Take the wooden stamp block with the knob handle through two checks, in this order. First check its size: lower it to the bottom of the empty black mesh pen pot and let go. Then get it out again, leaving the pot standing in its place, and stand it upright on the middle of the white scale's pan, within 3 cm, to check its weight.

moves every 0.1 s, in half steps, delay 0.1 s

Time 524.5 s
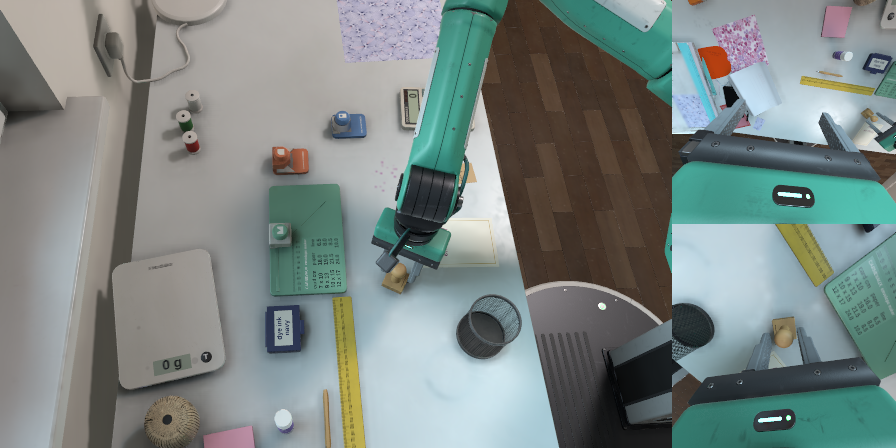C564 R534728338493598484408500539038e564633426 L514663235500600500494500600110e590622182

R502500500
hold
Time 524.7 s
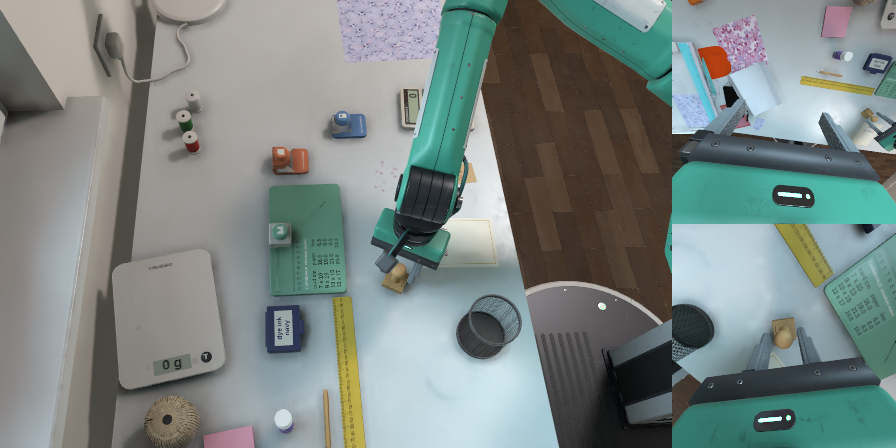C564 R534728338493598484408500539038e564633426 L514663235500600500494500600110e590622182

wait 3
R502498500
hold
hold
R502498500500500500476
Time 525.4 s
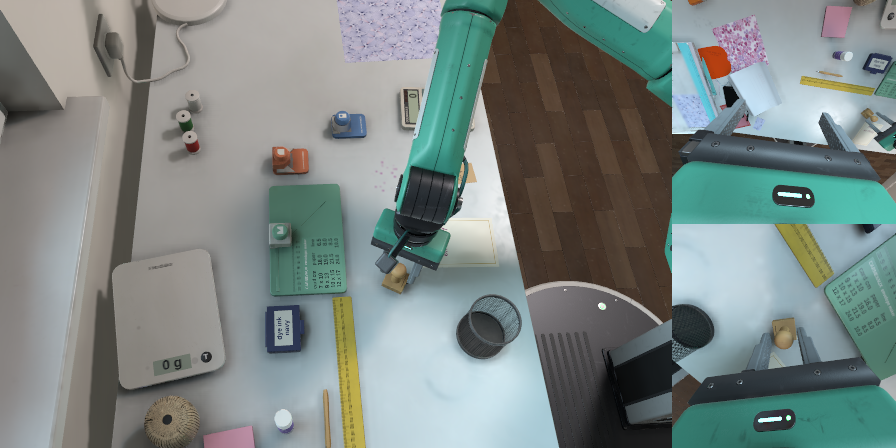C564 R534728338493598484408500539038e564633426 L514663235500600500494500600110e590622182

hold
hold
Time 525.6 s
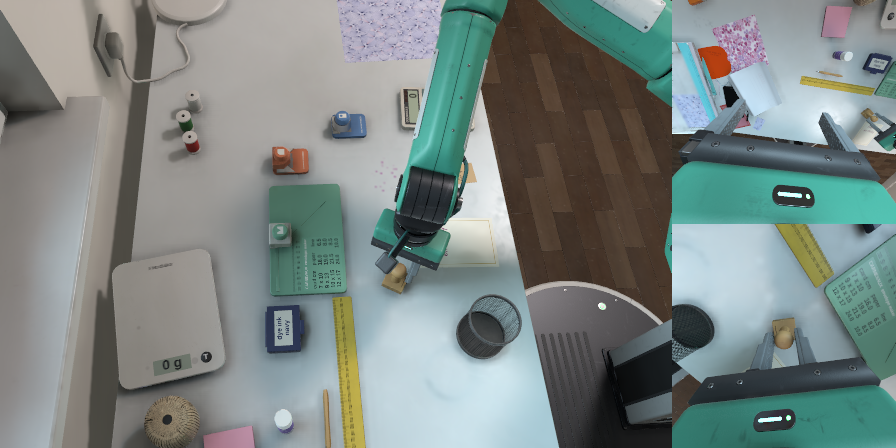C564 R534728338493598484408500539025e564633426 L514663235500600500494500600110e590622182

hold
R502490500
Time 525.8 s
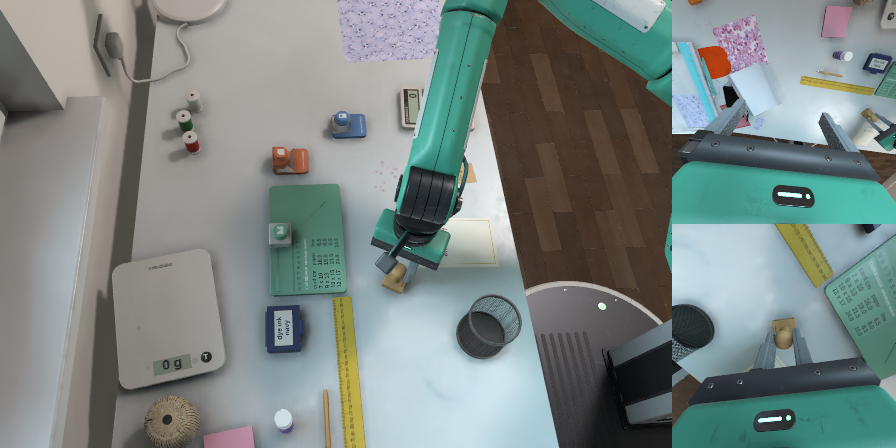C564 R534728338493598484408500539024e564633426 L514663235500600500494500600110e590622182

R502472500
R502446500
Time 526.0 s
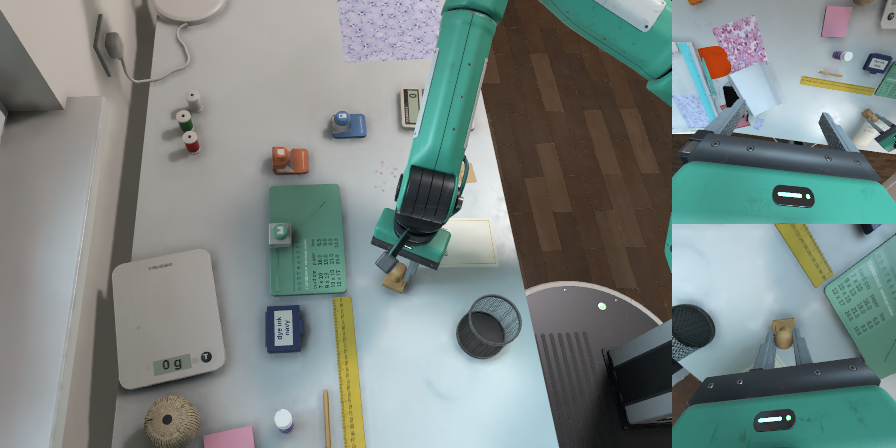C564 R534725337493598484408500539024e565632426 L514663235500600500494500600110e590622182

R502422500
R504408498500502500500e517476514
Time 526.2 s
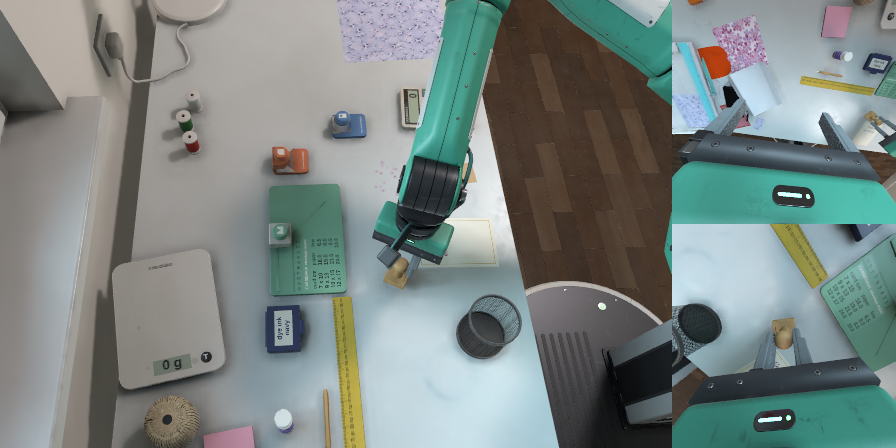C564 R534714337493598484408500539024e567628428 L514663235500600500494500600110e590622182

R510404495500504500500
R523410484500510500500
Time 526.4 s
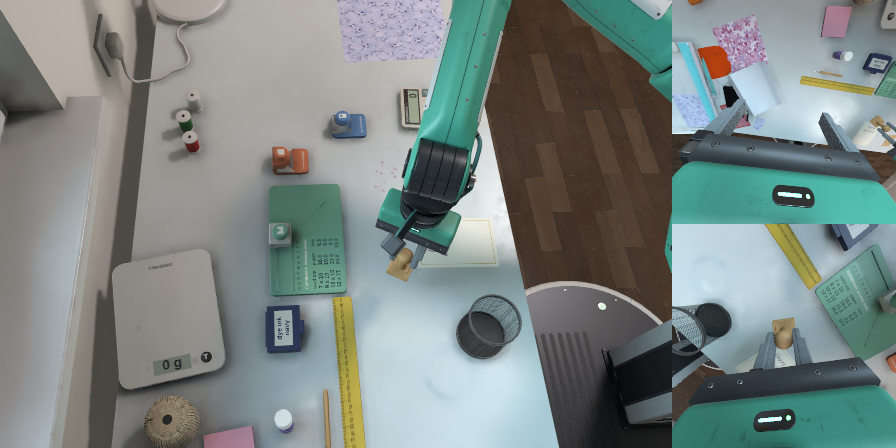C564 R535706337493598484409500541024e569625430 L514663235500600500494500600110e590622182

R545424468500520500500
R560446455500528500500
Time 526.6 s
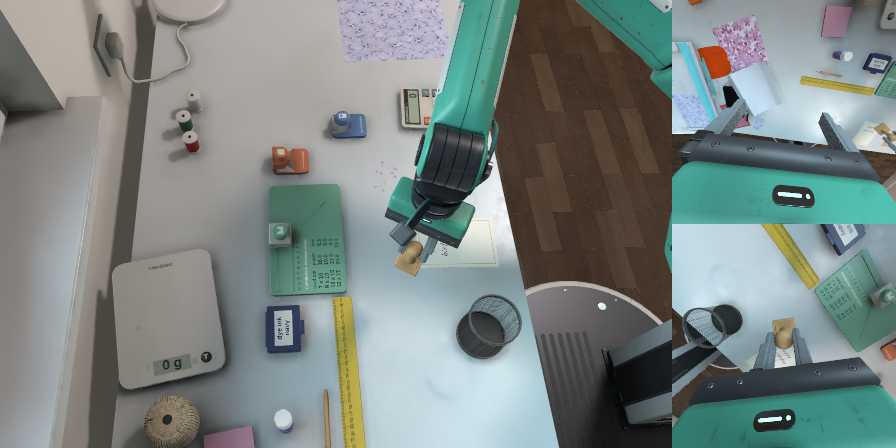C564 R540698334491598485412500547024e570620428 L514663236500600500494500600110e590622182

R567472450500532500500e492456455
R571490448500534498500e487458445
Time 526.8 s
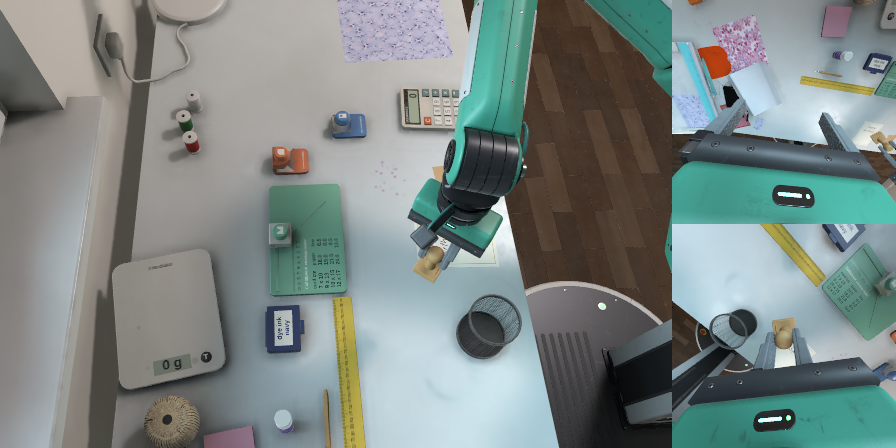C564 R547694328489598486419499558024e569615424 L514663235500600500494500600110e590622182

R571494448500534498500e485464440
R571498450500534500500e484468434
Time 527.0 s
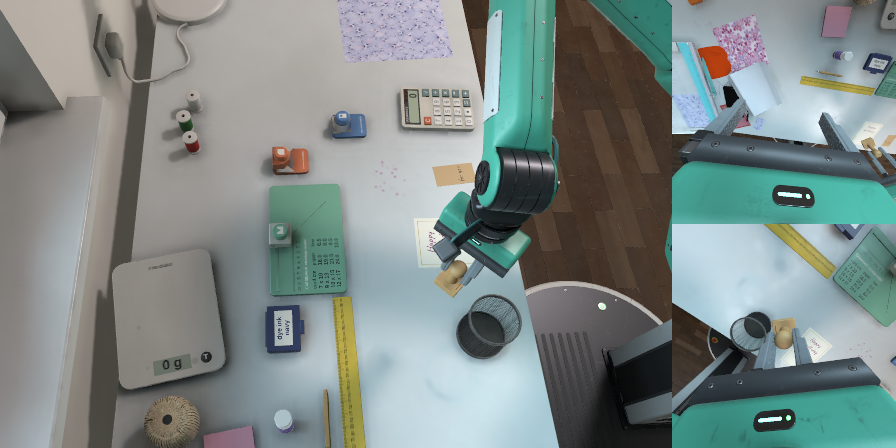C564 R555694322488599488427500568024e568611417 L514663235500600500494500600110e590622182

R571502450498532500500e486468429
R560510457498528500500
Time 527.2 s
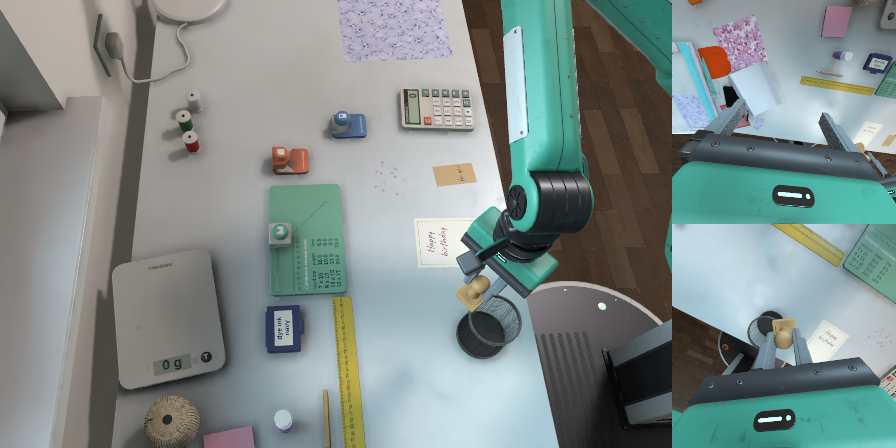C564 R562694316486598489436500577024e567606409 L514663235500600500494500600110e590622182

R543524472500520500500
R525524486500510500500
